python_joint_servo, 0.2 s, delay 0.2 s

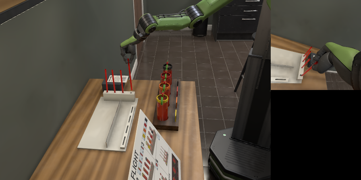R joints 38 42 57 -84 66, 533 -625 1094, 6 0 -100, 2 -100 0, 1, tips 15 37 124, 24 52 126, 6 54 125, -10 40 64. Torso joints 890. Base. Camera 1465 -6 1644, -71 -45 -55, -50 86 -6
arm.servo_j([0.670, 0.740, 0.992, -1.459, 1.156])
arm.gripper.move(0.001)
arm.move_thumb(0.015, 0.037, 0.124)
arm.move_index(0.024, 0.052, 0.126)
arm.move_middle(0.006, 0.054, 0.125)
arm.move_ring(-0.010, 0.040, 0.064)
torso.move(0.890)
base.move(0.000, 0.000, 0.000)

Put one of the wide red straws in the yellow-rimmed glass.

arm.servo_j([0.667, 0.714, 1.271, -1.680, 1.084])
arm.gripper.move(0.000)
arm.move_thumb(0.015, 0.037, 0.123)
arm.move_index(0.024, 0.051, 0.126)
arm.move_ring(-0.010, 0.040, 0.065)
